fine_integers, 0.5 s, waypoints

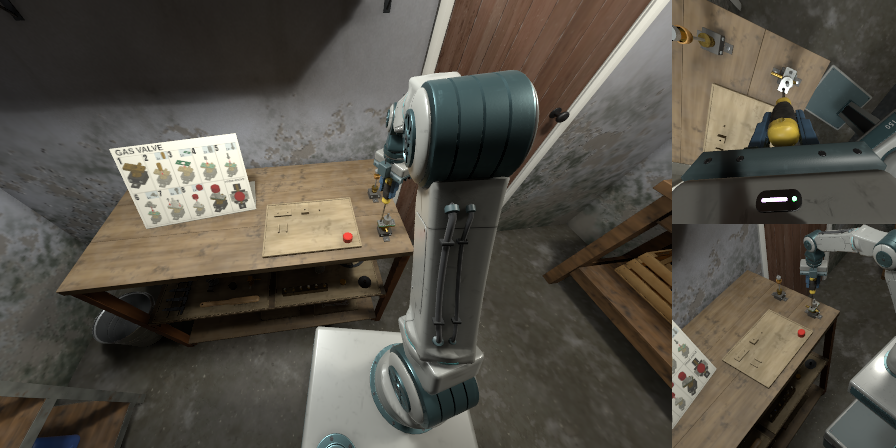R 543 32 219, 0 0 -100, -78 -63 0, 32. Camera -1 156 691, 64 4 -77, 7 -100 0
54256,3159,21943,28335,-13508,-2,3249

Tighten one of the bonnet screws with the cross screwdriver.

54725,3311,21626,15110,-27563,22,2331
